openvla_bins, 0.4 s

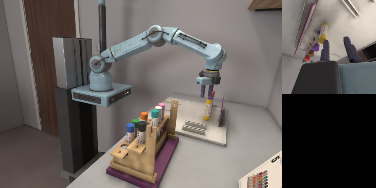R 341 0 843, -3 96 28, -93 8 -37, 35. Base. Camera 382, 4 -96 -28

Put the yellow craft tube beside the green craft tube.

148 132 149 128 127 126 123 128 128 128
